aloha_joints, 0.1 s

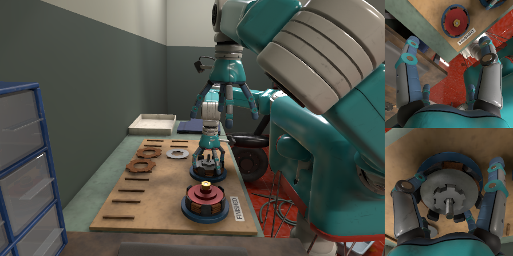R joints 81 62 -71 130 89 -85 64, 357 -190 816, 0 1 -100, 93 36 0, 101, tips 0 -57 123, 87 0 116, 0 57 123, -87 0 116. L joints 122 52 -67 102 -54 103 -6, 352 103 1092, 0 0 -100, 0 -100 0, 126, tips 0 73 123, 73 0 123, 0 -73 123, -73 0 123. Torso joints 311. Base. Camera 430 621 1223, -1 -95 -31, -100 0 2
[2.127, 0.905, -1.165, 1.788, -0.936, 1.791, -0.101, 1.00, 0.000, 0.073, 0.123, 0.073, 0.000, 0.123, 0.000, -0.073, 0.123, -0.073, 0.000, 0.123, 1.413, 1.077, -1.247, 2.264, 1.559, -1.488, 1.113, 0.80, 0.000, -0.057, 0.123, 0.087, 0.000, 0.116, 0.000, 0.057, 0.123, -0.087, 0.000, 0.116, 0.311, 0.000, 0.000, 0.000]

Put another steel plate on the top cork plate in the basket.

[2.127, 0.905, -1.165, 1.788, -0.936, 1.791, -0.101, 1.00, 0.000, 0.073, 0.123, 0.073, 0.000, 0.123, 0.000, -0.073, 0.123, -0.073, 0.000, 0.123, 1.415, 1.077, -1.246, 2.261, 1.564, -1.490, 1.110, 0.80, 0.000, -0.058, 0.123, 0.087, 0.000, 0.116, 0.000, 0.058, 0.124, -0.088, 0.000, 0.116, 0.311, 0.000, 0.000, 0.000]
